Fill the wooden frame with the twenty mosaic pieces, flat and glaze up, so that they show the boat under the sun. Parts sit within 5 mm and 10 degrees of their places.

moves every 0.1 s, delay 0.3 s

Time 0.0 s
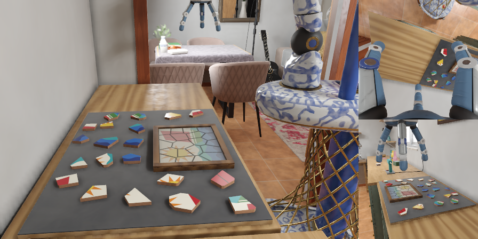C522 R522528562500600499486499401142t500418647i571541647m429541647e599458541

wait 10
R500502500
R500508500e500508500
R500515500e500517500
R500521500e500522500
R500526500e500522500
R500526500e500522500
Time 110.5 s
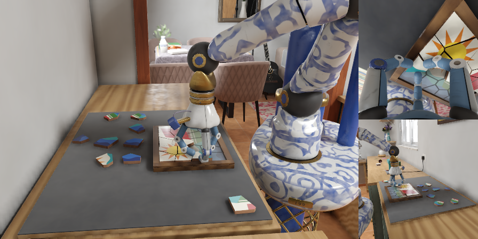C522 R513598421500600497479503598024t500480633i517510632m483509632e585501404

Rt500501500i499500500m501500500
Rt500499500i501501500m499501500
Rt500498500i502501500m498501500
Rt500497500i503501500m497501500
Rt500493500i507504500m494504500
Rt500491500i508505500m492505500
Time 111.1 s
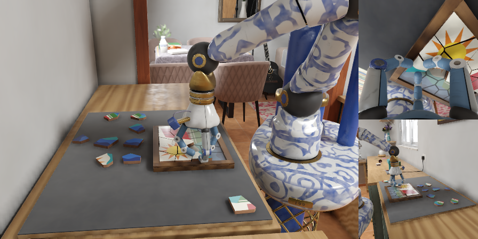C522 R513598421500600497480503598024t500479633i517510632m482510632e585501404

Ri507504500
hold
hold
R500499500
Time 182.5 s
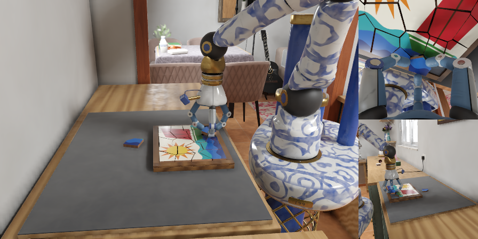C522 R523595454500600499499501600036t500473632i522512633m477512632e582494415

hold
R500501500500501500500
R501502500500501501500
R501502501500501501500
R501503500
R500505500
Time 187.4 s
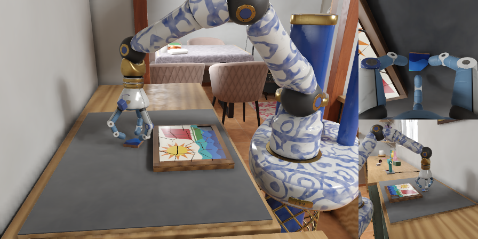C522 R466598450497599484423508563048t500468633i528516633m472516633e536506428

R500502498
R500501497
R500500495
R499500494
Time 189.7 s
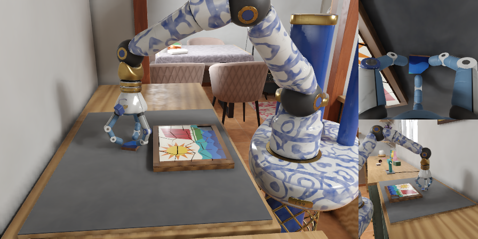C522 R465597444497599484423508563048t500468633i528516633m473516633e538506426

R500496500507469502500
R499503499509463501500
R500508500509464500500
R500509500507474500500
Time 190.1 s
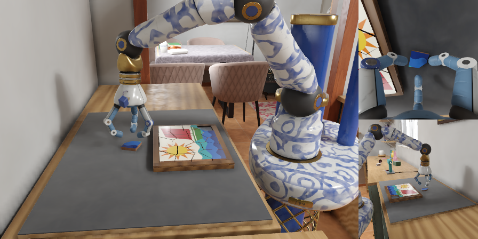C522 R465593444498599489409503541048t500468633i528516633m473516633e539504426

R500508499504485500500
R500504500
hold
R500500500500500500500
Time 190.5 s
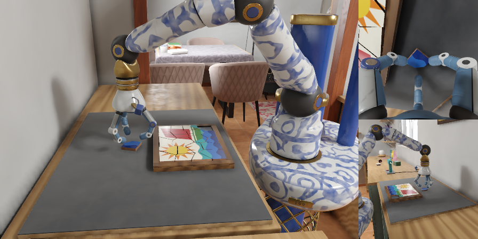C522 R465596445501600498400501502048t500468633i528516633m473516633e539505425

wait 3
R500501500
R500502500
R500504500
R500504500
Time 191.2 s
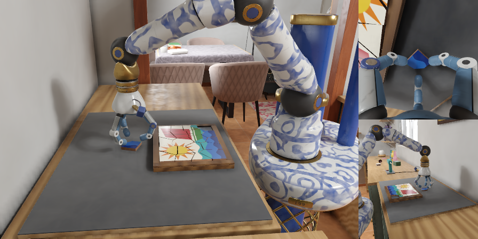C522 R465597444501600499400501501048t500468633i528516633m473516633e538506425

R500504500
R500504500
R501504500
R501504500
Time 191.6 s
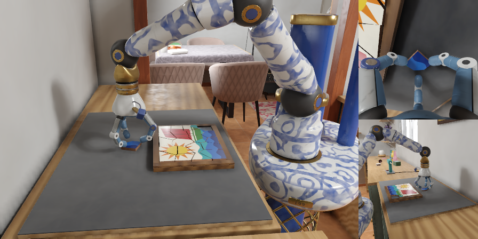C522 R465598444501600499400501501048t500468633i528516633m473516633e538506425

R500504500
R500505500
hold
R500501500
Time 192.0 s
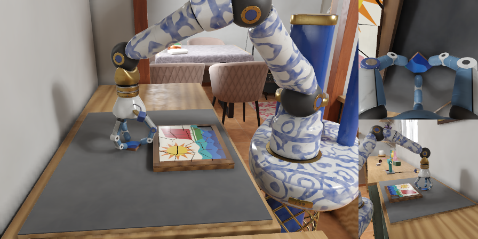C522 R466600444501600499400501501048t500468633i528516633m473516633e538506425

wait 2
R500500500
Rt500504500i495498500m504497500
hold
Rt500504500i495498500m504497500
Rt500502500i495497500m504497500
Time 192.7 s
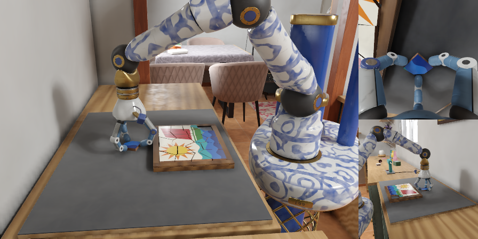C522 R465601444501600499400501501047t500468633i528516633m473516633e537507425

Rt500506500i500499500m504498500
Rt500502500i499499499m501500500
Rt500504498i496498497m504498497
Rt500504497i494496496m505496496
R500498500i494497497m506496497
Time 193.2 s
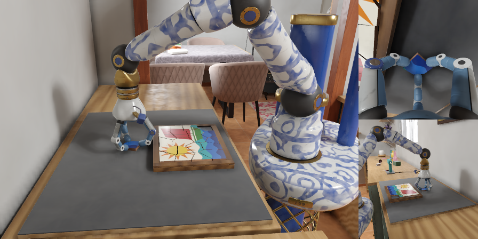C522 R466601444501600499400501501038t500473633i523513633m477514633e537507425

R500492500
R501486501500498500500t500505498
R503482502500496500500
R511483505500489500500
R523489509500478500500
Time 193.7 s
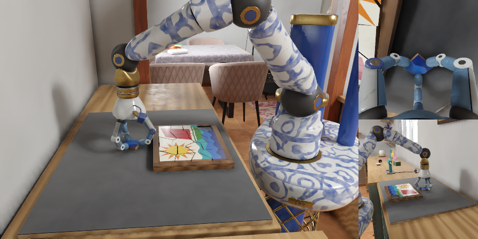C522 R466599444501600499400501501037t500473632i523513632m477513633e538506425

R534494514500467499500
R542497519500459499500i493496497m507495496
R546499521500454499500t500505497m508495495
R548499521500453500500t500506497i492496496m509495495
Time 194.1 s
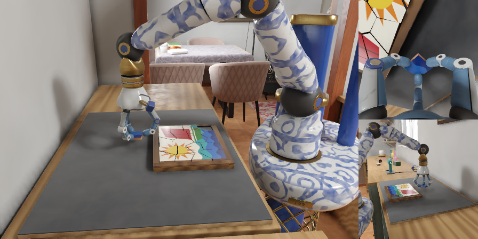C522 R472594447500600499403500477037t500473633i522513632m477514633e546498431

R548499521500452500500
R548499522500452499500
R548500522501452499500m509495495
R547501521501454500500
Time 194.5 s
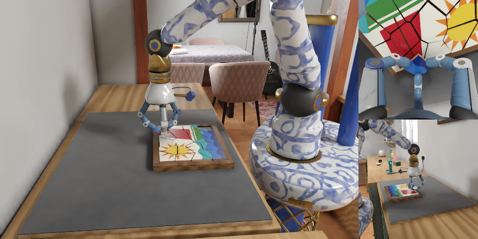C522 R492593456500600498438499422037t500474633i522513632m476513633e562488444

R542502518501459499500
R534503515501466499500
R524503510501476499500
R513503506500487499500
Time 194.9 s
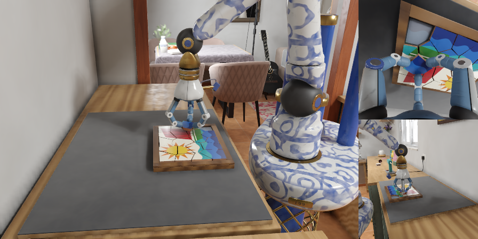C522 R512594465500600499501499400037t500474633i522513632m476513633e580485457

R505502503500494499500i493497497
Rt500505498i494498498m508496496
R501500500t500504498i495499498m507496496
hold
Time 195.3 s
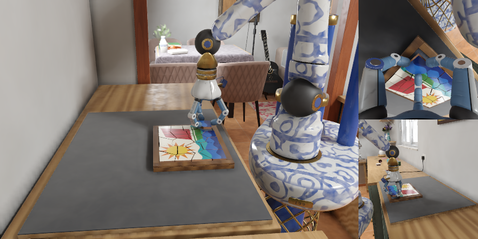C522 R521595468500600499531499405037t500474633i522513632m476513633e585485460

hold
hold
R500500500499499500500
R501501501497498500500
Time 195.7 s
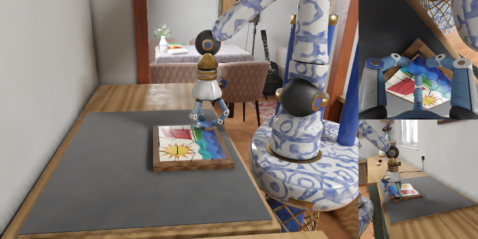C522 R521595469501600499532499405037t500474632i522513633m476514633e585485460

R501502501497498500500
R501503501498499500500
R501504501
R501505501
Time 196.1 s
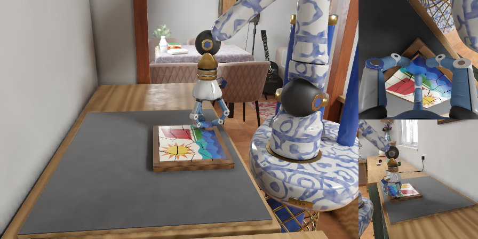C522 R521596469501600496534496406037t500474632i522513633m476514633e585485460

R500504500
R500502500
R500499500
hold
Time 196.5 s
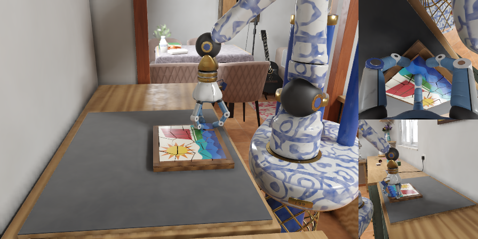C522 R522598469501600495535495406037t500474632i522514633m476514633e584485460

Rt500503499m508495495
hold
hold
hold
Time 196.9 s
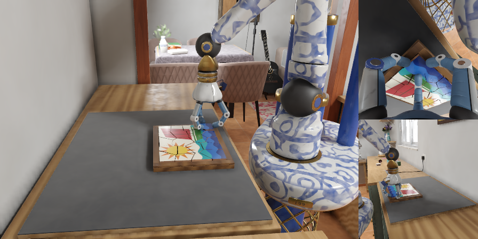C522 R522597469501600495535495406037t500474632i522514633m476514633e584485460

hold
R500501500500498500500
R500502500
hold
R500500500500499500500
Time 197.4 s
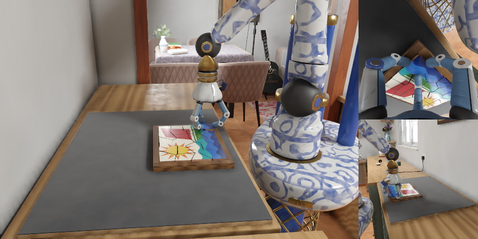C522 R522597469501600495535495406037t500474633i522513633m476514633e584485460

hold
hold
Rt500502499i497500499m505498498
Rt500501500i499500500m501500500
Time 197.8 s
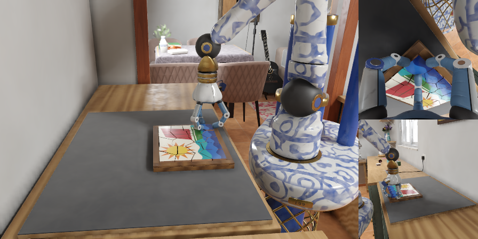C522 R522598469501600495537495407037t500474633i522513633m476513633e583485459

Rt500499500i501500500m499500500
Rt500498500i502501500m498501500
Rt500497500i503501500m497501500
Rt500497500m497502500
Ri502501500
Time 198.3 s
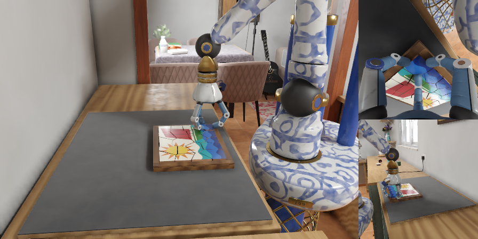C522 R522598469501600495537495407037t500473633i522513633m476514633e583485459

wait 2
R500499500m499501501
R500492499m499501501
R499476499
R499458501m501499500
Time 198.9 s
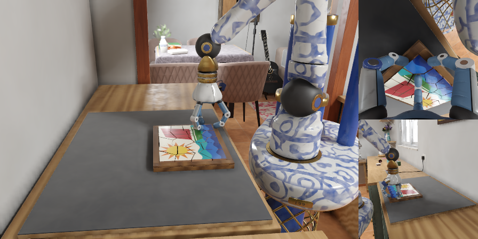C522 R522598469501600495537495407044t500470633i525515633m474515632e583485459

R498444503
R495443510
R489459522
R482478534
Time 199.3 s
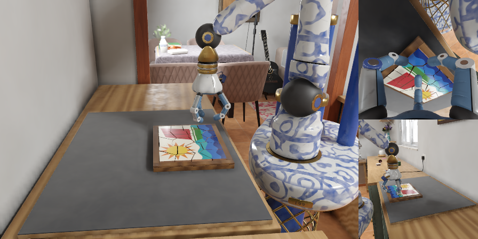C522 R521585469500600495537496407044t500470633i525515633m473515633e594485466

R476492544
R473498550500500499500
R473500552
R475501548
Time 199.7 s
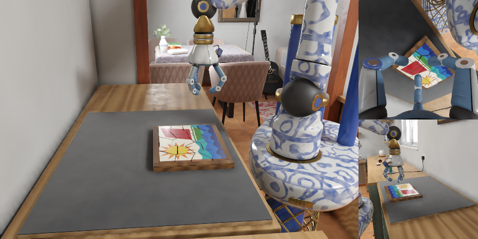C522 R516570480501600495537495407044t500470633i525515633m474515633e588485463

R479501540
R485501530
R492501518
R496500508
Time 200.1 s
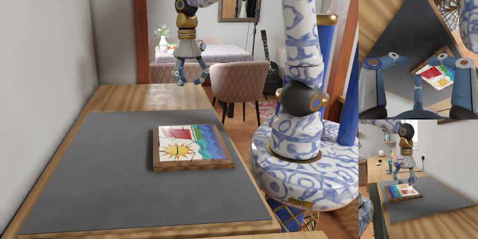C522 R505570500502600494537494407044t500470633i525515633m474515633e562488453

R498500502501500500500
hold
R500500500
hold
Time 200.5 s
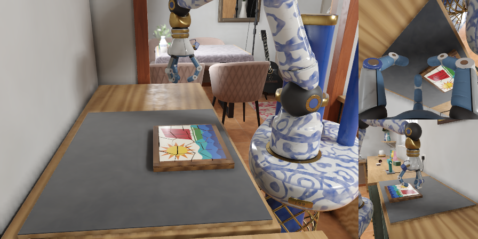C522 R502570507501600494537494407044t500470633i525515633m474515633e556490453

hold
hold
hold
hold
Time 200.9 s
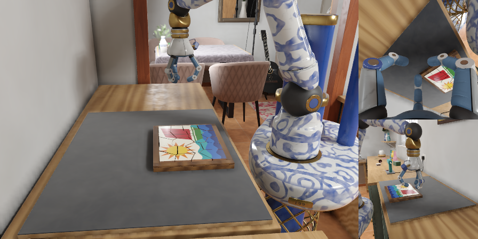C522 R502570507501600495537495407044t500470633i525515633m474515633e556490453

hold
hold
hold
hold
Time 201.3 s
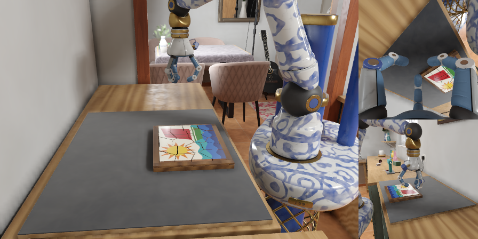C522 R502570507501600495537495407044t500470633i525515633m474515633e556490453

hold
hold
hold
hold
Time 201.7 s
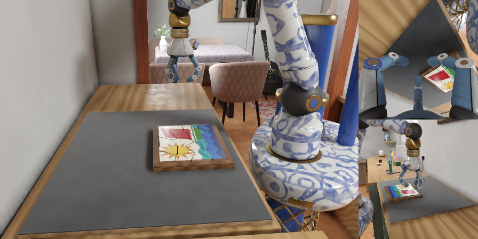C522 R502570507501600495537495407044t500470633i525515633m474515633e556490453

done
